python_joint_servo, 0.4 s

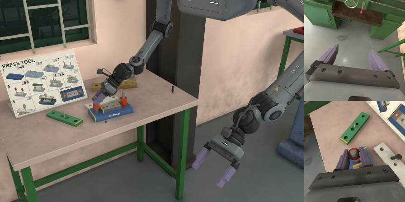R joints -26 20 -10 97 26 -33 -148, 372 -404 96, 62 -37 -70, -52 -86 -1, 33. L joints 66 64 -123 94 14 -22 -89, 528 378 194, 73 -13 -67, -17 -98 0, 94. Torso joints 677. Base. Camera 1185 748 854, -64 -60 -48, -69 73 1
right.servo_j([-0.460, 0.345, -0.170, 1.686, 0.457, -0.576, -2.587])
right.gripper.move(0.033)
left.servo_j([1.154, 1.112, -2.151, 1.645, 0.246, -0.378, -1.560])
left.gripper.move(0.094)
torso.move(0.677)
base.move(0.000, 0.000, 0.000)

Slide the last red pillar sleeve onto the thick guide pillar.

right.servo_j([-0.422, 0.325, -0.184, 1.578, 0.445, -0.510, -2.566])
right.gripper.move(0.021)
